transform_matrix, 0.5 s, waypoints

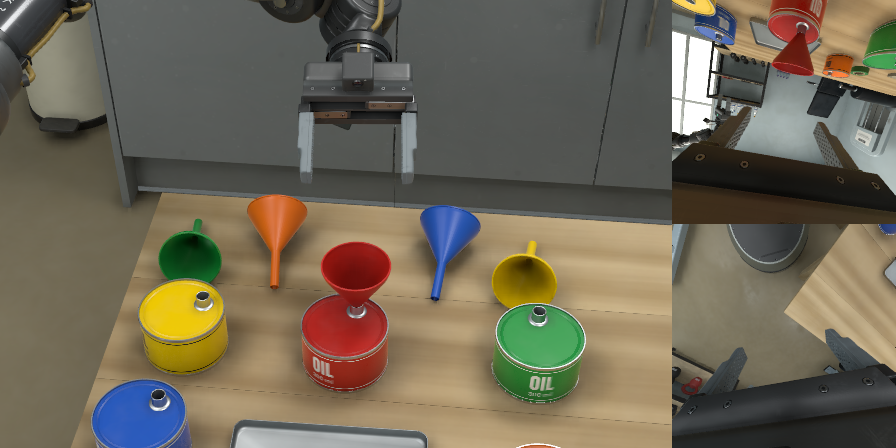R 457 4 257, 0 0 -100, 0 100 0, 110. L 293 609 198, 68 -68 -25, 71 71 0, 88. Camera 910 14 889, -55 50 -67, 68 73 -1
right matrix: -1.000 0.001 0.000 0.457 0.001 1.000 -0.001 0.004 0.000 -0.001 -1.000 0.257; gripper: 0.110
left matrix: -0.177 0.708 0.684 0.293 0.182 0.706 -0.684 0.609 -0.967 0.003 -0.253 0.198; gripper: 0.088

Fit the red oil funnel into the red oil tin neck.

done
